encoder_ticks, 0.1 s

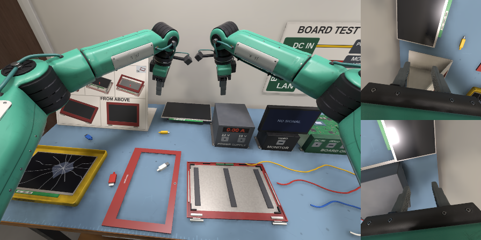R joints 101 21 -87 64 -97 101 -43, 754 -173 1007, 14 -16 -98, 98 -9 16, 47. L joints 103 13 -90 62 -95 99 -49, 750 91 1008, 19 17 -97, -98 13 -17, 47. Torso joints 506. Base. Head 0 38. Camera 143 0 1310, 79 1 -62, 1 -100 0
3198,2289,1063,2778,946,3201,1563,47,3219,2198,1025,2758,964,3170,1492,47,506,0,0,2048,2054,2477

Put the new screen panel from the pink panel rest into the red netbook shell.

3195,2206,1039,2611,955,3248,1478,47,3214,2117,1000,2594,972,3217,1405,47,506,0,0,2048,2053,2476
